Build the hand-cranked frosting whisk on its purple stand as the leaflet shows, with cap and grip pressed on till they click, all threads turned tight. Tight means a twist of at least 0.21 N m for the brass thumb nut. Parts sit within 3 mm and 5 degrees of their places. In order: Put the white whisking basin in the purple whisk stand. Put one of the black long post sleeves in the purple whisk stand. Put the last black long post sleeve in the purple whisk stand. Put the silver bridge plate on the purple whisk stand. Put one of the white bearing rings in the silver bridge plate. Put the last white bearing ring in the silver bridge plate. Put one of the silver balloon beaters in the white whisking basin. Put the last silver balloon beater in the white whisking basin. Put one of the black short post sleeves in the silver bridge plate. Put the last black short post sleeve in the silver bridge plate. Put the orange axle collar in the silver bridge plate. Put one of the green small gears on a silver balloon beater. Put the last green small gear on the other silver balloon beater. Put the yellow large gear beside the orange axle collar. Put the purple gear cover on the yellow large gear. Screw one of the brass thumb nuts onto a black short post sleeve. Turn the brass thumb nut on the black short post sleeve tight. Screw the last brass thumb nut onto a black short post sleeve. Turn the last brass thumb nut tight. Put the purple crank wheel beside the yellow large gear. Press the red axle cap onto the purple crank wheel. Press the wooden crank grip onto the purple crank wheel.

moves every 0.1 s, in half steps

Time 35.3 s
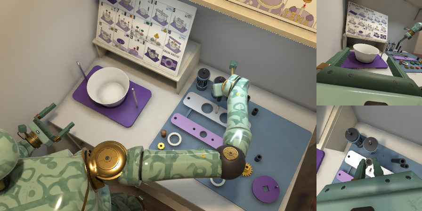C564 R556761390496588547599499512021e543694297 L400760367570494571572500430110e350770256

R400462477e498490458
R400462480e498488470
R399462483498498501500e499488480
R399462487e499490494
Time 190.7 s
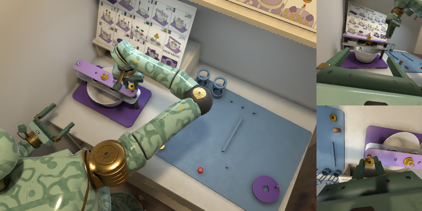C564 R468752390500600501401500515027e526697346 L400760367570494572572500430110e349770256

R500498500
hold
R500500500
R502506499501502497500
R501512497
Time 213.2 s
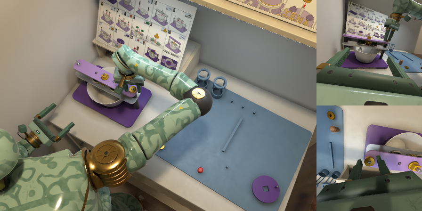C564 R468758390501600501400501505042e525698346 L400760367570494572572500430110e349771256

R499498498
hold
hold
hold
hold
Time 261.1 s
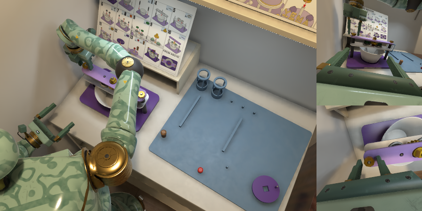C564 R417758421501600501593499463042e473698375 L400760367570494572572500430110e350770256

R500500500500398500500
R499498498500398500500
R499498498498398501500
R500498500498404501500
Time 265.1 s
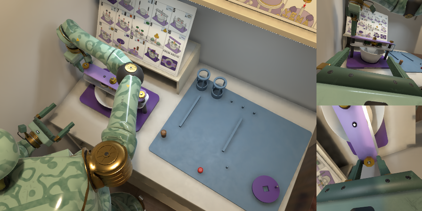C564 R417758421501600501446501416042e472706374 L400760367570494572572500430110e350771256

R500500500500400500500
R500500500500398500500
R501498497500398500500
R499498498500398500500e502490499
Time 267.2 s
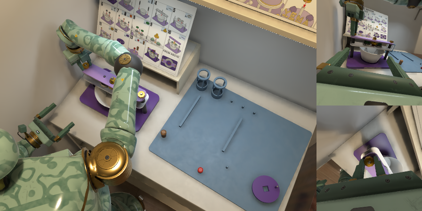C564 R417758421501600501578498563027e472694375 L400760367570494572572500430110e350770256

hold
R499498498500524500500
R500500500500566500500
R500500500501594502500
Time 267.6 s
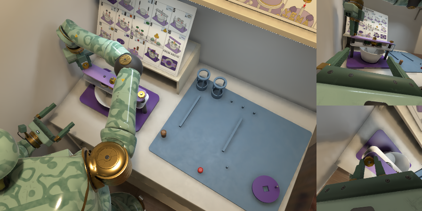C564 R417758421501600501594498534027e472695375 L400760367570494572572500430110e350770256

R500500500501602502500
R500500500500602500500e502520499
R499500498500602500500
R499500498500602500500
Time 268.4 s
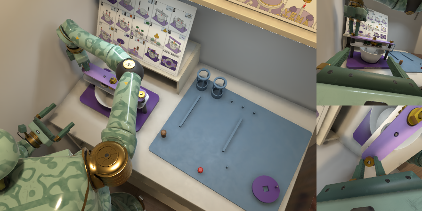C564 R417758421501600501534500406027e472701374 L400760367570494571572500430110e350771256

R500500500503602501500
R500500500502602499500
R500500500500602500500
R500500500501602502500
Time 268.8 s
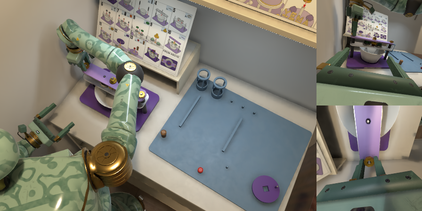C564 R417758421501600501458501409027e472705374 L400760367570494572572500430110e350771256

R500500500503604501500
R500500500502580499500
R500500500500536500500
R500500500500508500500
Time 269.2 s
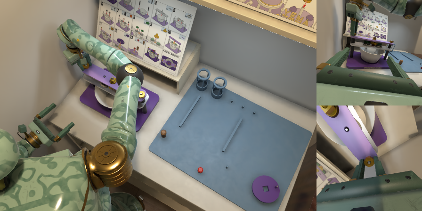C564 R417758421501600501422501437027e472707374 L400760367570494571572500430110e350771256

hold
hold
R500500500500500500515
hold
hold
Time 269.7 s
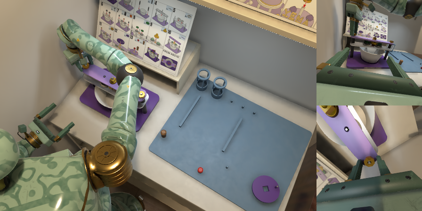C564 R417758421501600501422501438042e472707374 L400760367570494572572500430110e350771256

hold
R501498497500476500500
R501498497500434500500
R500498500500408500500
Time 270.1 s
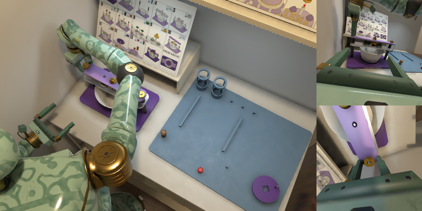C564 R417758421501600501446501416042e472706374 L400760367570494572572500430110e350771256

R500498500500400500500
R500498500500398500500
R499500498500398500500e502492499
R500498500500398500500
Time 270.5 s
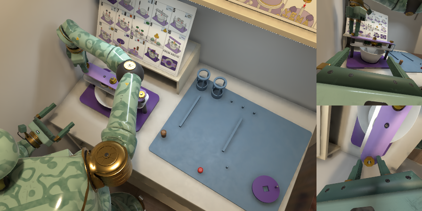C564 R417758421501600501521501402042e473703374 L400760367570494572572500430110e350771256

R502500499500398500500
R500498500500398500500
R499498498500398500500
R499498498500398500500
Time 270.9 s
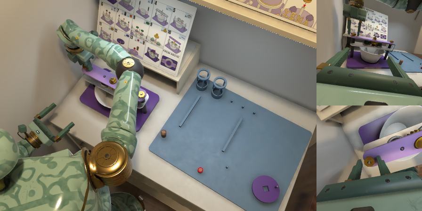C564 R417758421501600501584500446042e473700374 L400760367570494572572500430110e350770256

R502500499500398500500
R500498500500398500500
R499498498500398500500
R499498498500398500500
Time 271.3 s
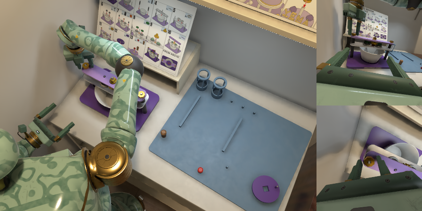C564 R417758421501600501598499521042e473696375 L400760367570494572572500430110e350770256

R500500500499398498500
R500498500499420498500
R499498498498462501500
hold
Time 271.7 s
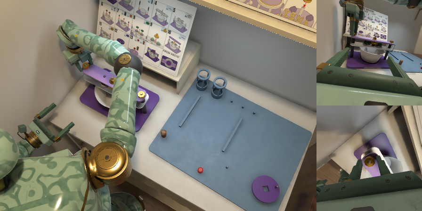C564 R417758420501600501578499563042e472694375 L399760367570494572572500430110e350770256

R502500499
hold
R500500500500500500460
R500498500500500500460
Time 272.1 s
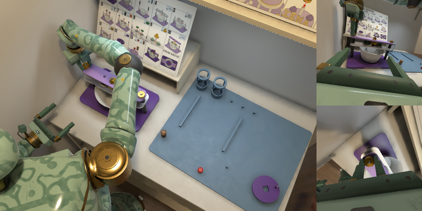C564 R417758421501600501578499563028e472694375 L400760367570494572572500430110e350770256

R500498500500500500472
hold
R500498500500524500500
R500498500502566499500
R500498500502594499500
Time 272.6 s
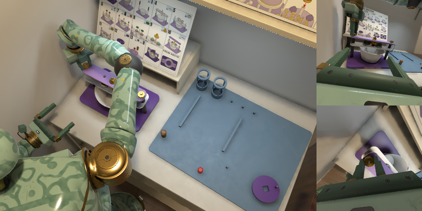C564 R417758421501600501590499543027e472695375 L400760367570494572572500430110e350770256

R500498500502602499500
R500498500502602499500
R500498500502602499500e502520499
R500498500502602499500
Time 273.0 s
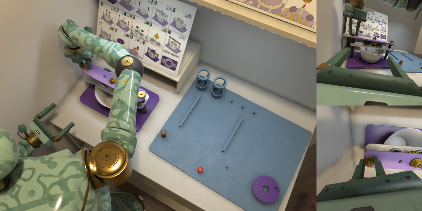C564 R417758421501600501594499467027e473698375 L400760367570494572572500430110e350771256

R500498500502602499500
R500498500502602499500
R500498500500602500500
R500500500500602500500
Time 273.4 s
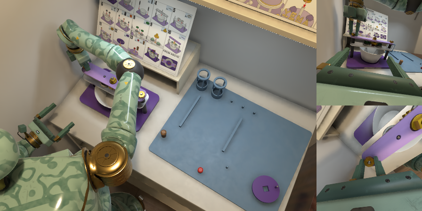C564 R417758421501600501543500410027e473702374 L400760367570494571572500430110e350771256

R500500500502602499500
R500500500502580499500
R500498500500538500500
hold
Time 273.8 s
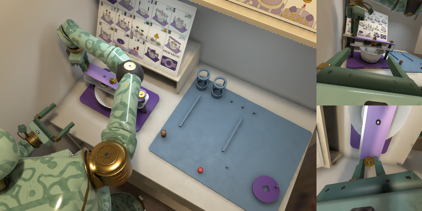C564 R417758421501600501489501401027e472704374 L400760367570494571572500430110e350771256

hold
R500498500500500500515
hold
hold
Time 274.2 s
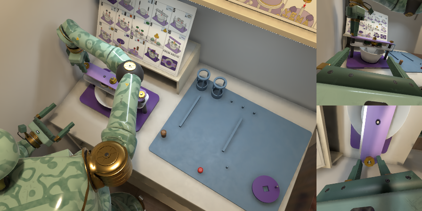C564 R417758421501600501488501401042e472704374 L400760367570494572572500430110e350771256

R501500497
R501500497500492500500
R499500498500456500500
R500498500500418500500
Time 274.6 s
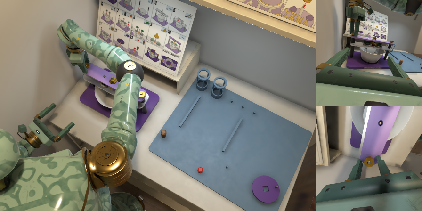C564 R417758421501600501503501400042e472703374 L400760367570494572572500430110e350771256

R500498500500400500500
R500500500500398500500
R500498500500398500500
R501498497500398500500
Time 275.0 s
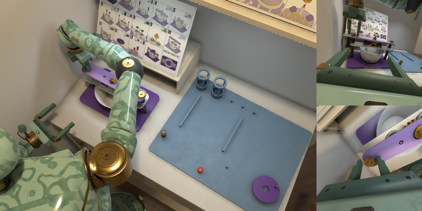C564 R417758421502600501572500431042e473700375 L400760367570494572572500430110e350771256

R501498497498398501500
R499500498498398501500
R498500501500398500500
R500498500500398500500
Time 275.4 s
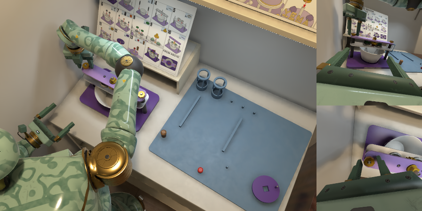C564 R417758421501600501600499502042e472697375 L400760367570494572572500430110e350771256

R502498499500398500500
R502498499500404500500
R499500498500442500500
R497498499500480500500
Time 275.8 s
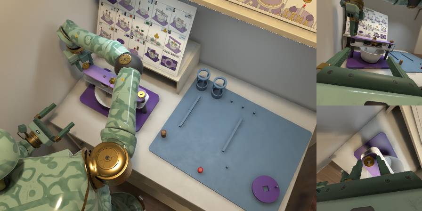C564 R417758421501600501579498561042e473694375 L400760367570494572572500430110e350771256

hold
hold
R502500499500502500460
R502500499500502500460
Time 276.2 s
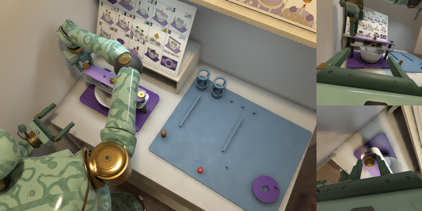C564 R417758421501600501578498562042e472694375 L400760367570494572572500430110e350771256

R500498500500500500460
R499498498500500500490
R500498500500506500490
R500498500500540500490
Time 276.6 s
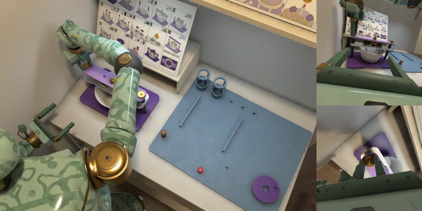C564 R417758421502600501579498561027e472694375 L400760367570494572572500430110e350771256

R500498500501574502500
R500498500501588502500
R500498500500592500500e501518497
R500498500500592500500
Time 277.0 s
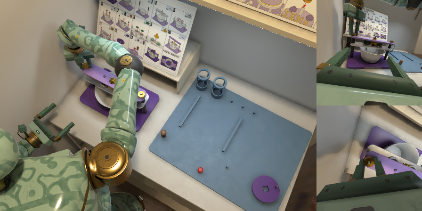C564 R417758421501600501600499503027e473697375 L400760367570494572572500430110e350771256

R500498500502592499500
R500498500502592499500
R500498500503586501500
R500498500500554500500
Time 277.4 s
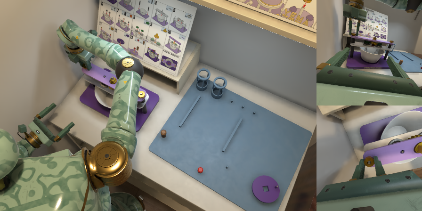C564 R417758421501600501580500439027e473700375 L400760367570494572572500430110e350770256

R500498500500520500500
hold
hold
R500498500500504500513
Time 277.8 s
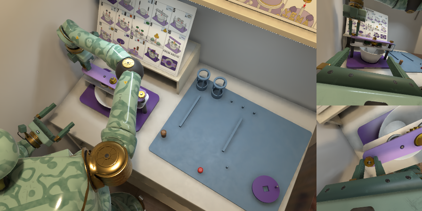C564 R417758421501600501575500433027e473700374 L400760367570494572572500430110e350770256

hold
hold
R499500498500500500500
R501496497
R504478495
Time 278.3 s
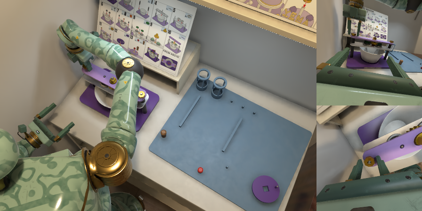C564 R417758421501600501574500433040e473700375 L400760367570494572572500430110e350770256

R512458492
R535452475
R561456457
R578468446
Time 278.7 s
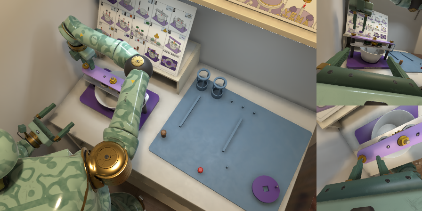C564 R425749416501600501574500433040e483695373 L399760367570494571572500430110e350770256

R586478440500500500540
R588488439498500501540
R588494439497500499540
R589498438497500499529
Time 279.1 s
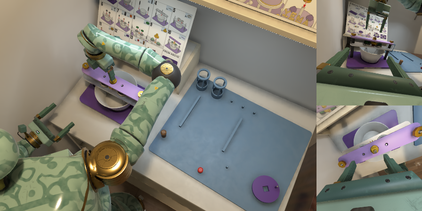C564 R443746403500600502574501433095e505694364 L400760367570494571572500430110e350770256

R589498438
R587500437
R587502437
R589504436
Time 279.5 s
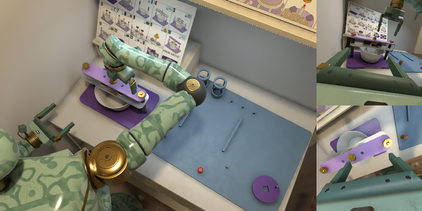C564 R463746389500600501574501433110e523693349 L400760367570494571572500430110e350770256

R589506436
R588508439
R588510439
R587514437
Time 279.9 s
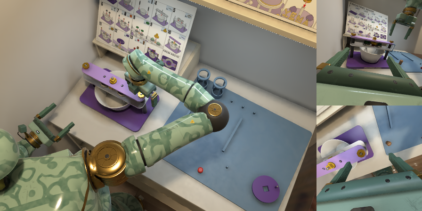C564 R482747376500600501574501433110e536692328 L400760367570494571572500430110e350770256

R587516437
R586520440
R584524441e516492392
R582526442
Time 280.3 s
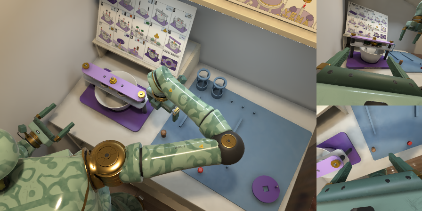C564 R501752362500600501574500433110e542690303 L400760367570494571572500430110e350770256

R582528442500500500500
R584530441
R582530442e487490414
R582530442e484494421
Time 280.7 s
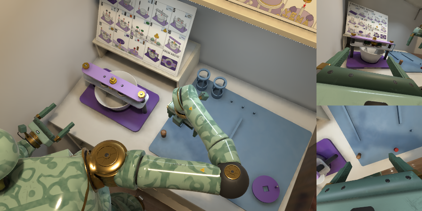C564 R519759349500600500574500433110e541687282 L400760367570494571572500430110e350770256

R582528442e481492429
R582528442e480492440
R582528442e481496451
R582528442e482498457
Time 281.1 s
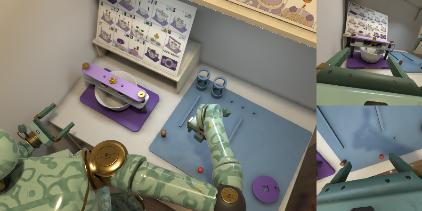C564 R538766336500600500574500433110e537686268 L400760367570494571572500430110e350771256

R582528442e484502465
R582530442e487504471
R582530442e491508482
R583528443e493512486
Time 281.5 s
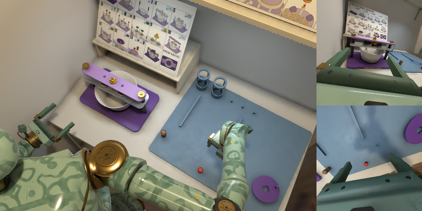C564 R556773323500600500574500433110e534687262 L400760367570494571572500430110e350771256

R583528443e495514491
R582528442e501520497
R582528442e504522503
R583530443e505524509
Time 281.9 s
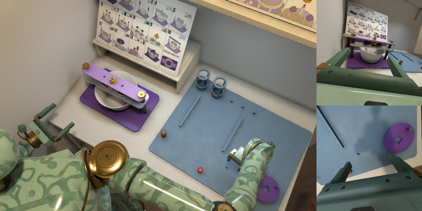C564 R574779310499600500574500433110e534691261 L400760367570494571572500430110e350770256

R583530443e509532518
R577526449e509532522
R568522453e508530525
R551516467e507528523
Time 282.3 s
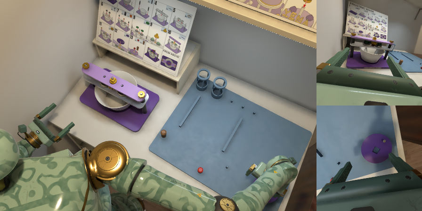C564 R591785298499600500574500433110e536698265 L400760367570494571572500430110e350770256

R533510481
R516504492
hold
hold
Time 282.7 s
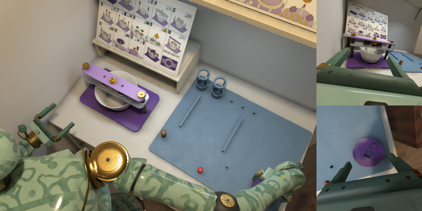C564 R596787295500600500574500433110e536701268 L400760367570494571572500430110e350771256

hold
hold
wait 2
R499500503
hold
